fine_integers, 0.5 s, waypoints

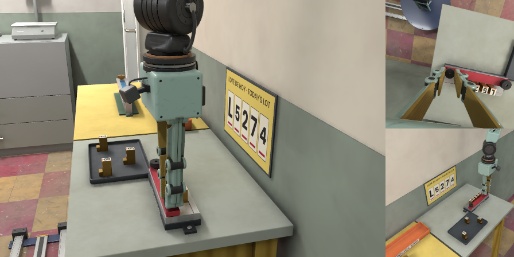R 332 -462 74, 0 0 -100, 100 6 0, 27. Camera -301 -327 443, 90 -25 -35, -27 -96 0
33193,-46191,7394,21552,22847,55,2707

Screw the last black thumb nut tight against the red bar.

33088,-46244,7408,21567,22852,76,4202
